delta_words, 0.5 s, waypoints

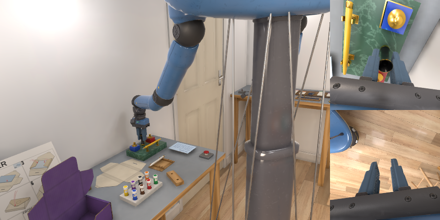R 533 560 1546, 0 100 0, 16 0 99, 26. L -177 614 1454, 0 100 0, -85 0 53, 25. Base. Camera 697, -2 30 95, 100 7 0

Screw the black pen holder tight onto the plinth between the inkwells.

R right 0 L away 1 cw 62 close 11 B500500500
